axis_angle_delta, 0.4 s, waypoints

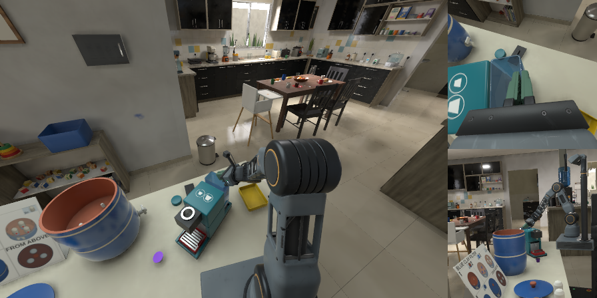R 509 58 231, 58 58 -57, 71 -71 0, 3. Base. Camera 25 148 780, 77 -17 -62, -22 -98 0

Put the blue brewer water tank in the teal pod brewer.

position: -0.3 -0.1 -0.1; rotation: 0.83 -0.48 0.29 0.6; gripper: 0.0
base: 0.0 0.0 0.0
